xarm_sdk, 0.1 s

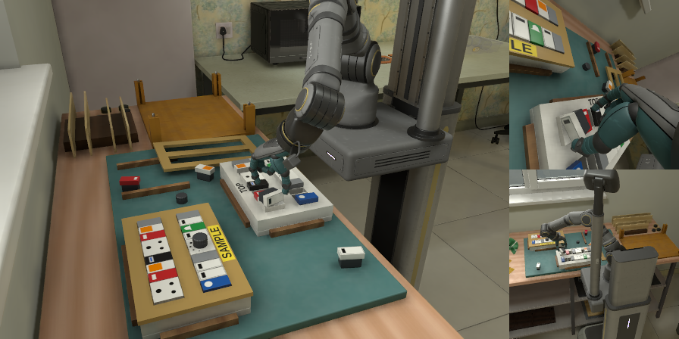R 399 267 905, -15 -10 -98, 55 -84 0, 35, tips 13 6 104, 13 72 105, 5 36 62. Base. Camera 681 949 1321, -30 -83 -46, -94 34 0
arm.set_servo_cartesian([399.2, 267.2, 904.8, 179.8, 10.2, 33.2])
arm.set_gripper_position(372)
arm.move_thumb(13.1, 6.2, 104.5)
arm.move_index(12.9, 71.9, 105.5)
arm.move_middle(5.0, 36.3, 62.3)
base.move(0.0, 0.0, 0.0)

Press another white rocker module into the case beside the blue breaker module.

arm.set_servo_cartesian([399.0, 269.3, 906.7, 180.1, 16.9, 44.3])
arm.set_gripper_position(369)
arm.move_thumb(13.2, 6.3, 104.5)
arm.move_index(13.0, 72.1, 105.5)
arm.move_middle(5.0, 36.3, 62.4)
base.move(0.0, -0.1, 0.0)
